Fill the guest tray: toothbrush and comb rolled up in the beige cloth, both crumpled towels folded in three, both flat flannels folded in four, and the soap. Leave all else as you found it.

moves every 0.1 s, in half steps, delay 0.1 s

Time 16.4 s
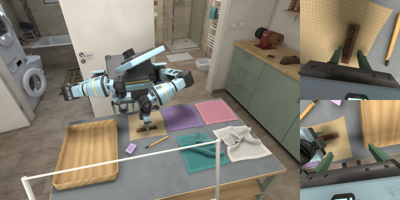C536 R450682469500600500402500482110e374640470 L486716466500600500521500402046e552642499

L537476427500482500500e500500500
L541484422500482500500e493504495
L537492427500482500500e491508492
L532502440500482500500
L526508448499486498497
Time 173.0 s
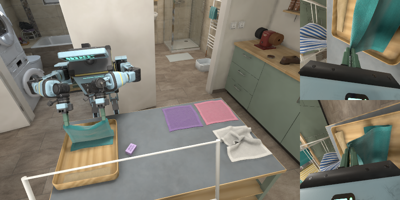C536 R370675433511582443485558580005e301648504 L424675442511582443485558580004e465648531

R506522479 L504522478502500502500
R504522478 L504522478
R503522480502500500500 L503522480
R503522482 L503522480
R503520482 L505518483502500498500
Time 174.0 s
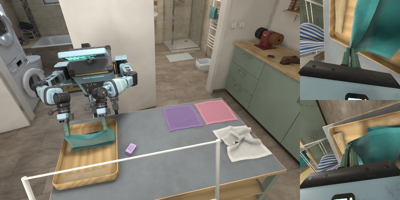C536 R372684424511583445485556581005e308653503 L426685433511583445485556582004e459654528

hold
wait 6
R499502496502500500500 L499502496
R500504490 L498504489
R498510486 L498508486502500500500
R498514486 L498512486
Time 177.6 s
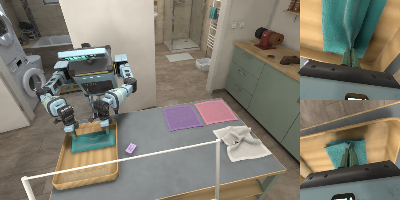C536 R367715445502600492482509598005e310666502 L420715454502600491482509598004e456667526

R497512516510500502500 L498512514510500502500
R498510512508500501500 L498510512508500501500
R499508508506500501500 L498508510508500501500
hold
hold
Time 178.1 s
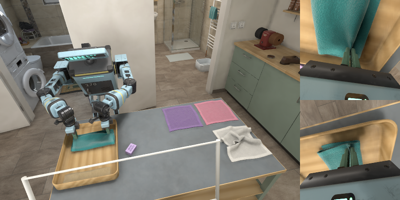C536 R366718448501600500481500598005e310667502 L420718457500600500482500598004e455669525

hold
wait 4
R500498500502500500500 L500498500
R500494500504500501500 L500494500502500500500
R500490502504500501500 L502490502504500501500
R499486504506500501500 L501488504506500501500
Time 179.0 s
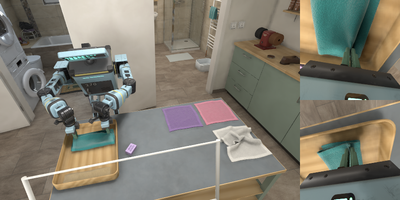C536 R366717449500600501481499598005e311667502 L420717457500600501482499598004e455668525

R501484506506500501500 L499484504508498501500
R501482506508500503500 L499482506508498501500
R499480508511500504500 L499480508510500502500
R498478512516500503500 L500478512514500502500
R496482513516500503500 L498482514516500503500
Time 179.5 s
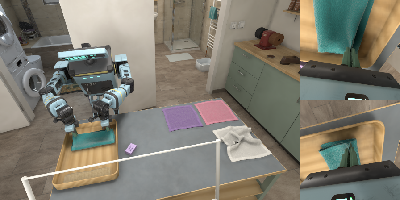C536 R366713450498600508481491598005e315665502 L420713459499600508481492598004e452666524

R497490516516502503500 L496490513518500503500
R498500514516500503500 L496500513516500503500
R498506512514500502500 L498506512514500502500
R499510506508500503500 L501510506510500502500
R500512500 L500512500
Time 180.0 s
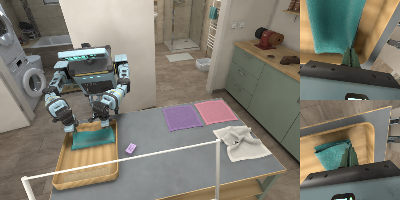C536 R366711454496597523482477596005e321664502 L419711463496597523482476595004e445665523

R499514496 L501514496500500500500
R499512492 L501512492
R502512490 L502510490498500500500
R504510490498500500500 L502510490
R502510490 L502510490496500499500
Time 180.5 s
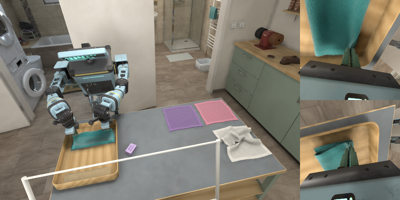C536 R366715452495597523482476595005e325666503 L419714461496597524482476595004e441667523

R502510490498500500500 L502510490
R502508490496500499500 L504508490498500500500
R502506490 L502508490498500500500
R499506492498500500500 L501506492
R503504494 L501504494498500500500
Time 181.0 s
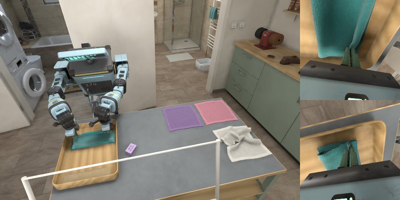C536 R366717450496598521482479596005e328666504 L420717459496598521482478596004e437667522

hold
hold
R498502500
hold
hold
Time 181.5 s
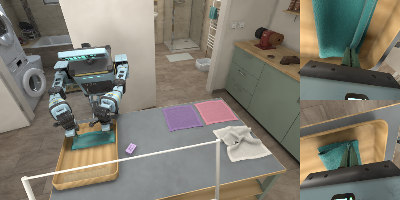C536 R366717449496598521482479596005e329666504 L420717458496598521482479596004e436667522

hold
R500500502 L500500502
R499500504498500500500 L499500504498500500500
R499500506 L499500506
R499498508498500500500 L497500508498500500500
R498498510 L496500510
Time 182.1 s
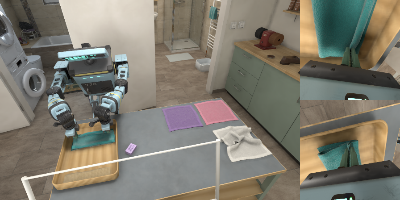C536 R366717450496598520482480596005e326667503 L420717459496598520482480596004e440668523

R498500512498500500500 L498500512498500500500e532496503
R498500512 L498500512
R498498510498500498500 L500498510498500500500
R499500508 L499500508
R499500504 L499500506
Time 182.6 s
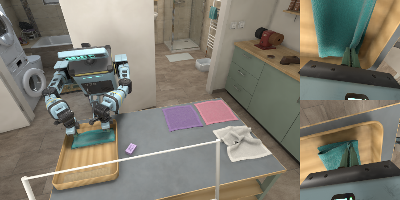C536 R366717453497598518482482597005e318667502 L419717462497598518482482597004e448667524

hold
hold
hold
R500498502498500500505 L500500502498500500506
R499498504496500499515 L499498504496500499516
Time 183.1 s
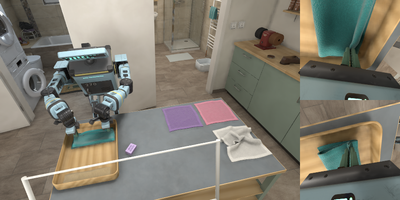C536 R366717453497598518482482597005e317667502 L419716462497598518482482597004e449668524

R497498506496500499500 L499498504496500499500
R497498506498500500511 L497498504496500499509
R499498504498500500500 L499498504
R499498504 L499498504498500500500
R500498502498500500500
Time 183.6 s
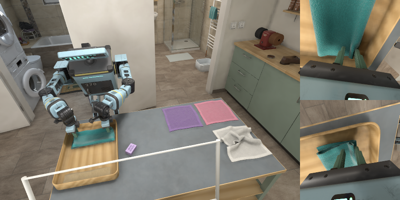C536 R365716454498599515482485597030e313667502 L419716463498599515482485597029e453668525

hold
hold
hold
R500496502498500500503 L500496502498500500503
R500492502496500499506 L500492502496500499506
R500486502496500499500 L502484502494500499500
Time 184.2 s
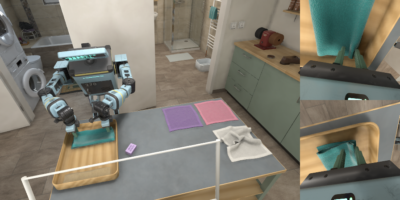C536 R365716455498599514482486597030e312667502 L419716464498599514481486597029e454668525

R500480502494500499504 L500478502494500499504
R500472500492500499500 L500472500494500499500
R500468498490500498500 L500468498492500499500
R501462496486500498500 L501462496484500497500
R501458492480500497504 L501458492478500496504
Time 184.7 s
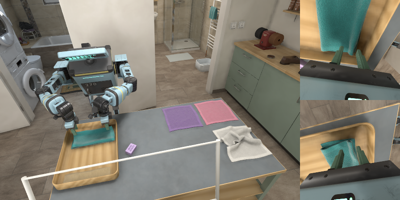C536 R365709455499600507481493598040e308663502 L419709464499600507481493598039e458665526

R502456490478500496500 L502454490478500496500
R502456488481500495500 L502456488480500497500
R502464490485500495500 L502466490484500497500
R503472492488500498500 L501476492490500498500e507480505
R501486496 L501486496
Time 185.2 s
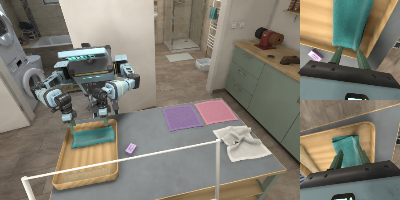C536 R366699453502599490482510598044e303658502 L419699462502599490481510598043e463659528

L500494498498500500500
hold
hold
R502502512503500496500 L496502511501502504500
R502502527503500492500e475502502 L489502527503502509500
